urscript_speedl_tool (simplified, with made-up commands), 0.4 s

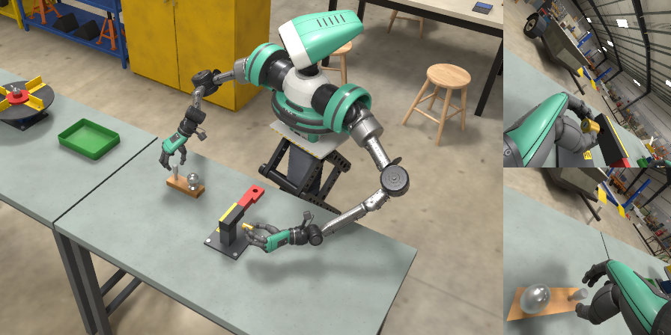R -266 1378 1559, 1 100 0, -88 1 -48, 39, tips 15 20 124, 24 73 125, 6 74 125, -10 40 67, -22 39 60. L 29 1372 1223, -86 1 52, 52 0 86, 18, tips 15 -29 124, 24 -61 125, 7 -63 125, -10 -43 56, -22 -42 51. Base. Camera 1482, 2 66 75, 100 -2 0

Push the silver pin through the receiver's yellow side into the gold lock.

right: speedl(in_tool([0.001, 0.000, 0.036, 0.00, 0.00, 0.00]), a=5)
right: rq_move(151)
right: set_thumb([0.000, 0.000, 0.000])
right: set_index([0.000, 0.000, 0.000])
right: set_middle([0.000, 0.000, 0.000])
right: set_ring([0.000, 0.000, 0.000])
right: set_little([0.000, 0.000, 0.000])
left: speedl(in_tool([0.001, -0.001, -0.001, 0.00, 0.02, -0.01]), a=5)
left: rq_move(246)
left: set_thumb([0.004, 0.000, 0.000])
left: set_index([0.000, 0.000, 0.000])
left: set_middle([0.000, 0.000, 0.000])
left: set_ring([0.000, 0.000, 0.000])
left: set_little([0.000, 0.000, 0.000])
set_base([0.000, 0.000, 0.000])
